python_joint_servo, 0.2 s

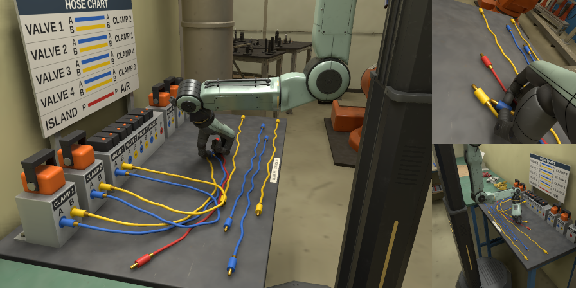R joints -5 -7 94 -30 -105 136, 373 -96 0, 17 -7 -98, -66 -75 -6, 0, tips 22 45 127, 25 71 130, 8 52 78, -14 50 70. Torso joints 830. Base. Camera 154 866 462, 19 -90 -39, -98 -21 0
arm.servo_j([-0.080, -0.129, 1.643, -0.528, -1.827, 2.380])
arm.gripper.move(0.000)
arm.move_thumb(0.022, 0.045, 0.127)
arm.move_index(0.025, 0.071, 0.130)
arm.move_middle(0.008, 0.052, 0.078)
arm.move_ring(-0.014, 0.050, 0.070)
torso.move(0.830)
base.move(0.000, 0.000, 0.000)

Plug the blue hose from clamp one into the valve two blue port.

arm.servo_j([-0.097, -0.142, 1.722, -0.520, -1.860, 2.338])
arm.move_thumb(0.025, 0.064, 0.116)
arm.move_index(0.029, 0.049, 0.117)
arm.move_middle(0.008, 0.053, 0.076)
arm.move_ring(-0.014, 0.051, 0.068)
